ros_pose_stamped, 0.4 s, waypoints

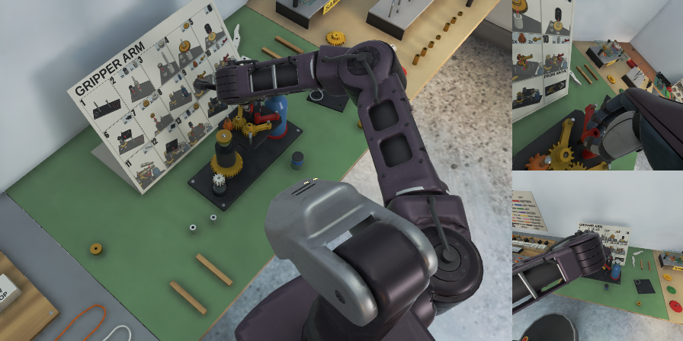R 612 -209 176, 4 0 -100, 58 -82 2, 7, tips 13 29 104, 20 48 105, 5 48 105, -8 35 49, -18 35 44. Base. Camera -8 121 1022, 46 -26 -85, -49 -87 0
pose: {position: {x: 0.6123, y: -0.2091, z: 0.1757}, orientation: {x: 0.953, y: 0.303, z: 0.018, w: 0.007}}
gripper: {position: 0.0066}
thumb: {thumb_x: 0.0128, thumb_y: 0.0288, thumb_z: 0.1039}
index: {index_x: 0.0198, index_y: 0.0476, index_z: 0.1049}
middle: {middle_x: 0.0052, middle_y: 0.0484, middle_z: 0.1046}
ring: {ring_x: -0.0080, ring_y: 0.0350, ring_z: 0.0492}
little: {little_x: -0.0177, little_y: 0.0347, little_z: 0.0445}
base: {forward: 0.0000, left: 0.0000, turn_left: 0.000}

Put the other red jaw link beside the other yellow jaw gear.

pose: {position: {x: 0.6120, y: -0.2087, z: 0.1712}, orientation: {x: 0.953, y: 0.303, z: 0.018, w: 0.006}}
gripper: {position: 0.0000}
thumb: {thumb_x: 0.0138, thumb_y: 0.0357, thumb_z: 0.1019}
index: {index_x: 0.0187, index_y: 0.0433, index_z: 0.1036}
middle: {middle_x: 0.0051, middle_y: 0.0468, middle_z: 0.1039}
ring: {ring_x: -0.0090, ring_y: 0.0359, ring_z: 0.0483}
little: {little_x: -0.0178, little_y: 0.0345, little_z: 0.0437}
base: {forward: 0.0000, left: 0.0001, turn_left: 0.000}
